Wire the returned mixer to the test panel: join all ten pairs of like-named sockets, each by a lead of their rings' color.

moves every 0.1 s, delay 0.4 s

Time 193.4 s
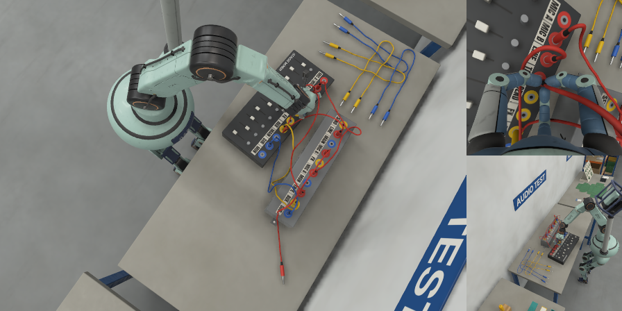C578 R566802367533588532574496433008t500487633i507506632m489507630e489681349

R495480496t500493501i511505501m492504502
R494474495t500498500i508503500
R494473494m500501500
R495476494i502501500m501500500
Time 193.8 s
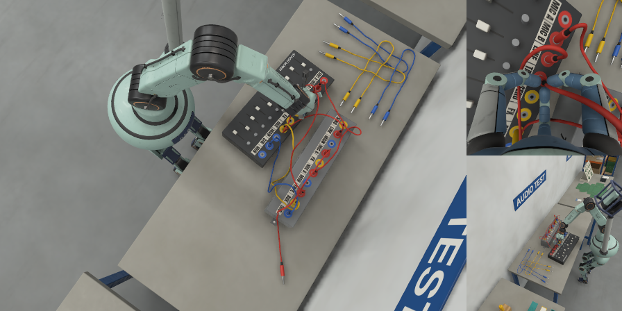C578 R566802367533589532574497433016t500483631i513508631m487508630e488681349

R495481496
R497489498i499500500
Ri498499500
hold
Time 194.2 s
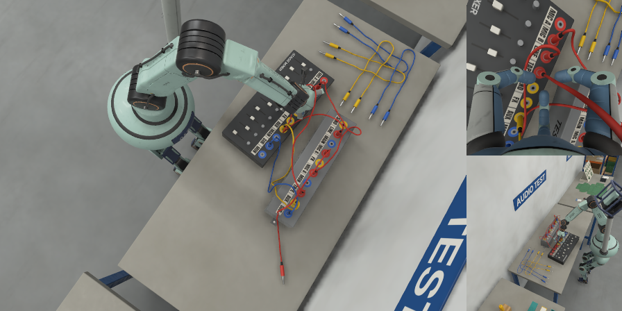C578 R563792365534588532574496433034t500476632i524513632m479512632e481675349

Ri497498500
hold
R500499500
R499497500i498499500
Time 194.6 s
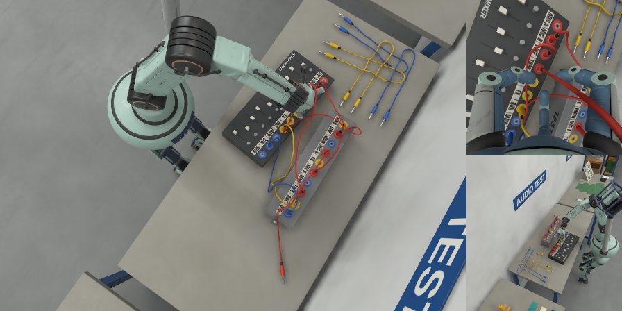C578 R562787364534588532574496433033t500476632i523513632m480512632e477673349

R499495499i499499501
R498494499
R498494499
R498494499
R499494498
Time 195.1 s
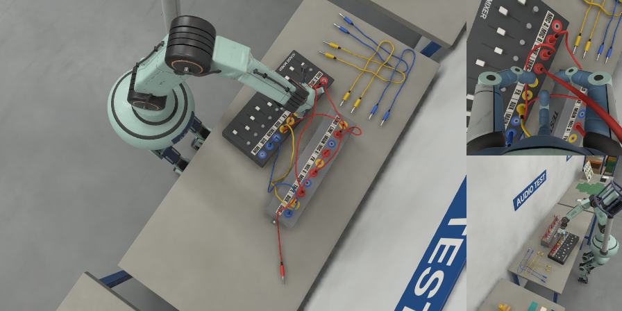C578 R562786364534588532574496433031t500477632i520512633m480512632e476673349

R499494498i500499499
R499494499
R498494499
R498494499
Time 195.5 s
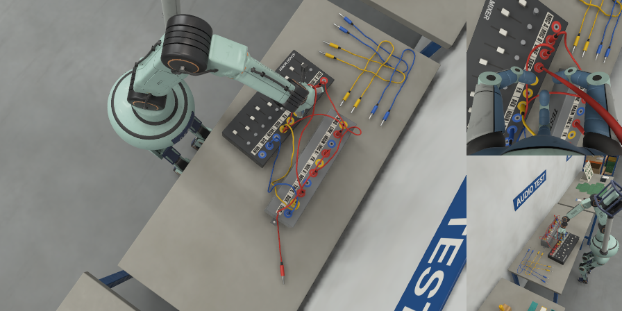C578 R561784363534588532574496433030t500477632i519512633m480512632e474672349

R498494499
R499494499
R499494498i501500499
R499494498i502500500
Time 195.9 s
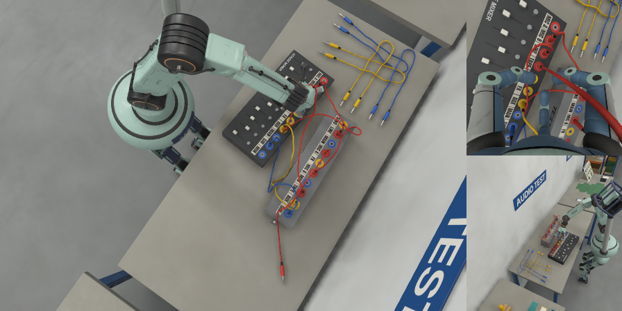C578 R561782363534588532574496433030t500477632i519511633m480512632e473671349

R498494499
R498494499
R499493499
R499493499
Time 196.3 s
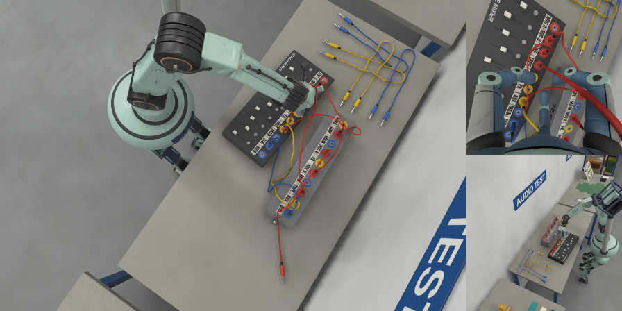C578 R560779362534588532574496433030t500477632i519511632m480512632e471671349

R498494498
R498494498
R499493499i502500500
R499494499
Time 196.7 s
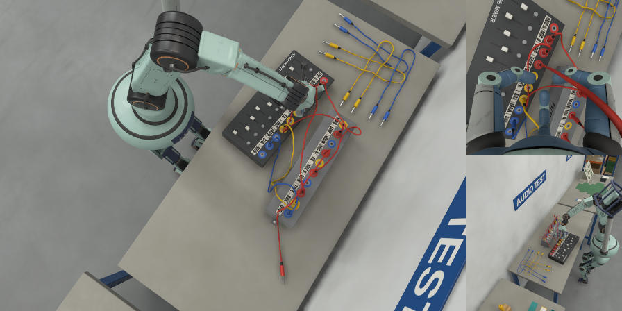C578 R560777362534589532574496433030t500477632i520511632m480512632e469670350

hold
Ri501500500
hold
hold
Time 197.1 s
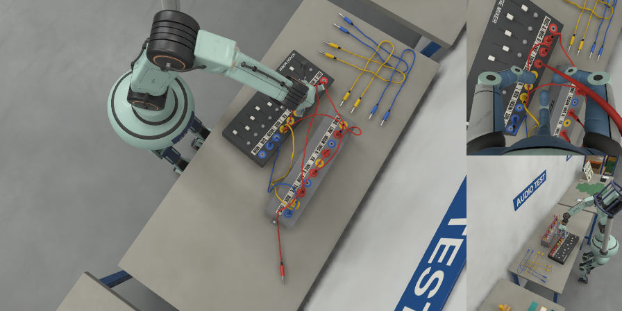C578 R559775361534589532574496433031t500477632i520511632m480512632e468669350

R500499500500502499500
R500499501500506499500
R499500501500511500500
R499501501500515500500
R499501501500517500500
R499501501500518500500i500500501
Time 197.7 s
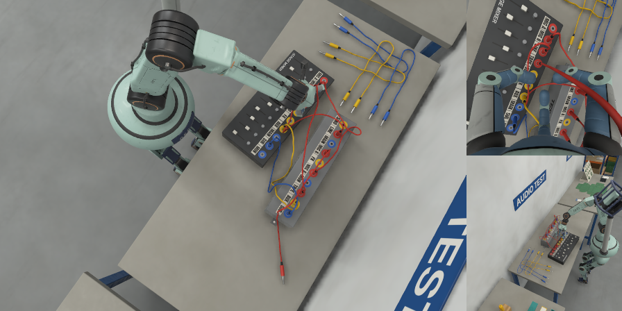C578 R559774361534588532574496432031t500477632i521512632m480512632e467669350

R500501501500519500500
R500502501500518500500
R500501501500518500500i499500500
R500501501500518500500
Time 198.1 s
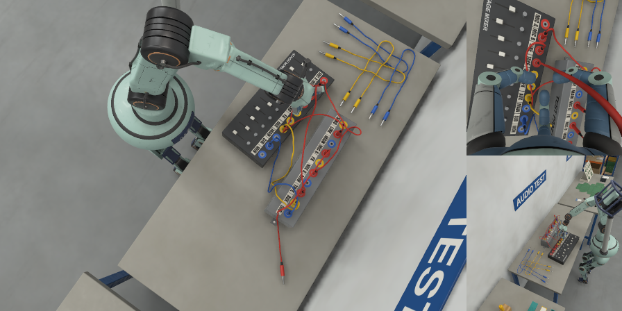C578 R559775361540588524558496419031t500477632i521512632m480512632e464668351

R500501502500518500500
R500502502500518500500
R500502501500519500500i500500499
R500501501500519500500
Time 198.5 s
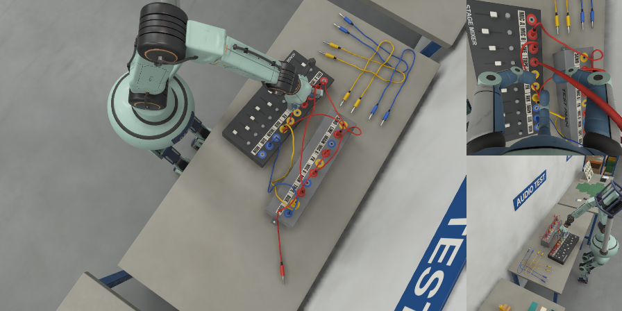C578 R559775361545588512534496406031t500477632i521512633m480512632e462667353

R500501501500519500500
R500501501500518500500
R501501501500518500500
R501501501500517500500
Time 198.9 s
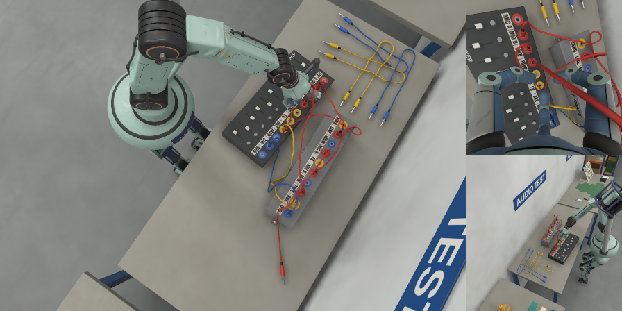C578 R559776362547588500507496400030t500477632i520512633m480512632e462667354

R501501500500514500500
R500501500500511500500
R500501501500508500500
R500500501500504500500
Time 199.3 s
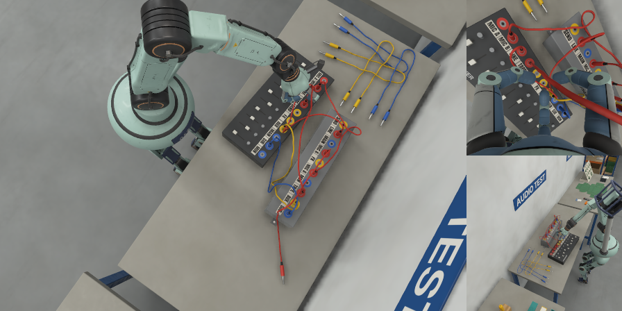C578 R560776362545588487480495402030t500477632i520512632m480512632e464667356

hold
hold
hold
hold
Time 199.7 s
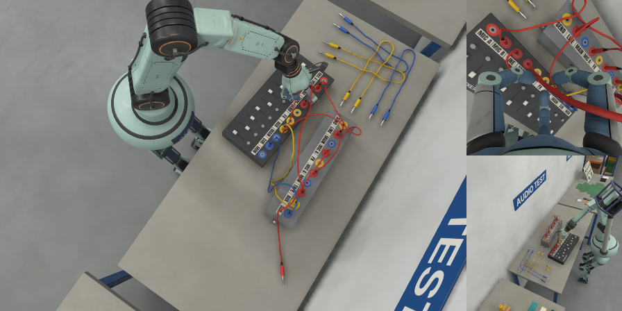C578 R560777362542588479463496407030t500477632i520512632m480512632e467668358

R500498499
R499496499
R498494499
R498494499
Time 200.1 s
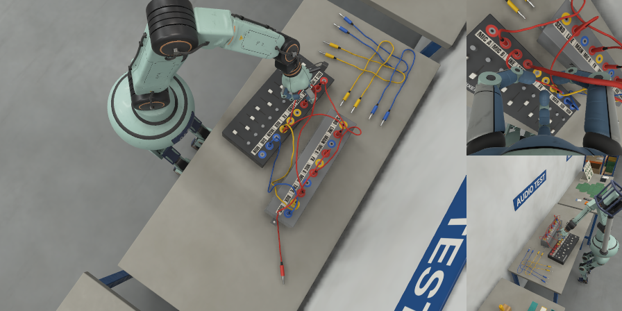C578 R560777362542588479463495407030t500477632i520512632m480512632e467668358

R499496499
hold
R500499500
hold
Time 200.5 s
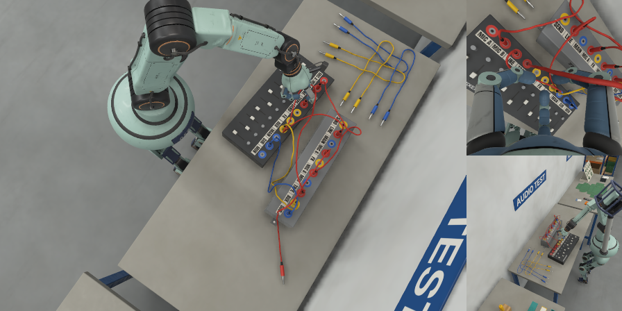C578 R559775361542588479463495407030t500477632i520512632m480512632e466668357

hold
R491499502501500502500i500500501
R483497504503500505500
R478496505503500506500
R477497505503500506500
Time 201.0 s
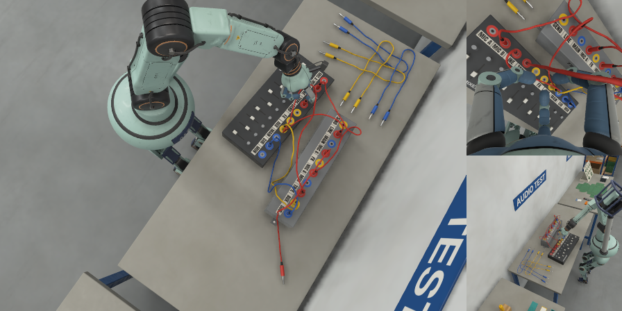C578 R559774361542588479463495407030t500477632i520512632m480512632e465667357

R478497505503500506500
R478497505504500507500
R477497505504500507500i500500499
R477497505503500507500
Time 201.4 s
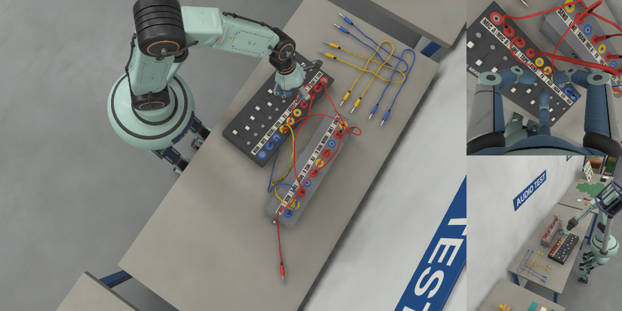C578 R551773363536592482463496407031t500477632i520512633m480512632e461666357

R480497504503500506500
R485498503502500505500
R491499502
R497500501501500501500
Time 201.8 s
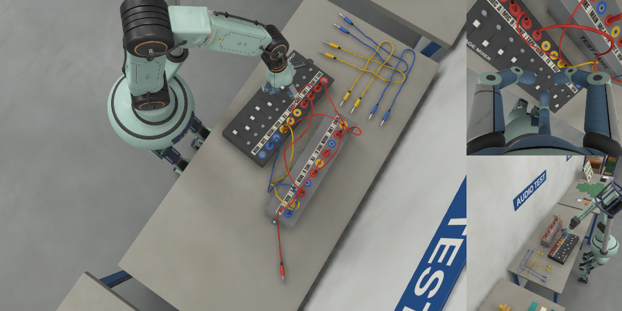C578 R541772365527595487463497407030t500477632i520512633m480512632e454664355

hold
hold
R502485497
R505470492499498501500
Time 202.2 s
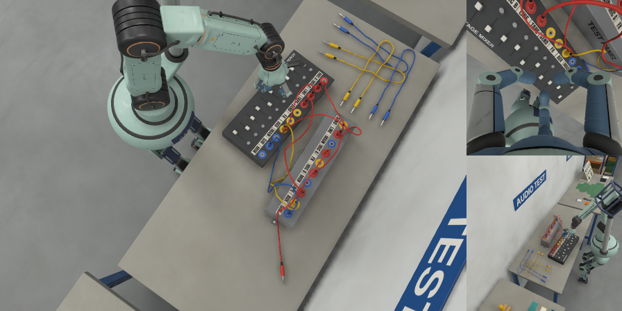C578 R535771366522597489463497407030t500477632i520512632m480512632e451664355

R506464477497494504500
R508467462495489507500
R509480449494485508500
R508497442494483509500
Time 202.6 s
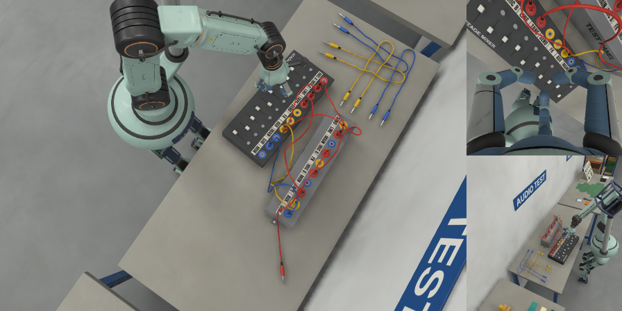C578 R536766365521597489464498407030t500477632i520512632m480512632e449663354

R507506439495482510500
R506509439495482509500
R505509438496481508500
R504508438497481508500
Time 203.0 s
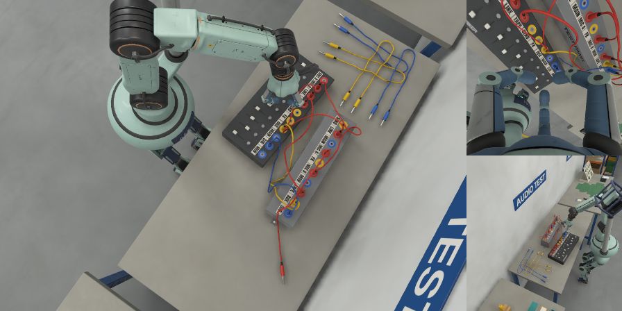C578 R539756347514598486482488402030t500477632i520512632m480512632e448663353

R504507437497480507500
R504506437498479506500
R503505438498479506500
R503505438498479505500
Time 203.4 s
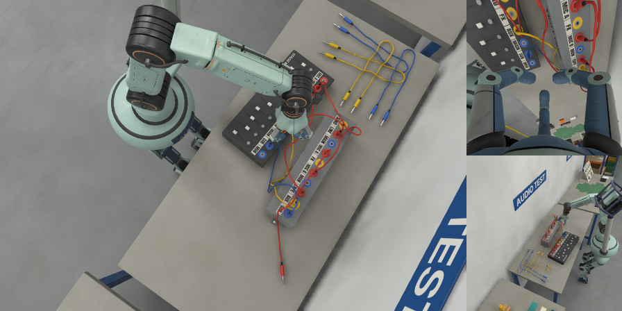C578 R542759321505599484512483402030t500477632i520512632m480512632e458666350

R503505438498478504500
R503506437497477504500
R503507438497477504500
R504509438497476504500
